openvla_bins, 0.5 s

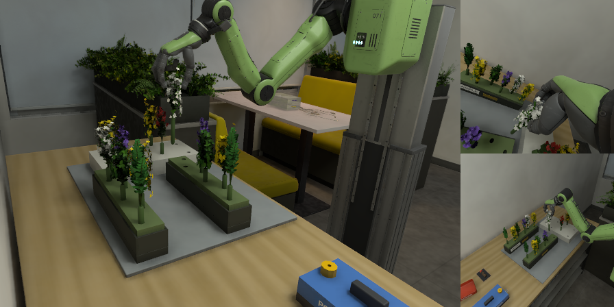R -149 -186 898, -13 94 31, -92 0 -39, 38, tips 15 20 124, 24 74 125, 6 73 125, -10 40 63. Base. Camera 439, 6 -94 -33

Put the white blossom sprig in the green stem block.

142 140 128 129 121 125 95 128 128 128 128 128 128 128 128 128 128 128 128 128 128 128
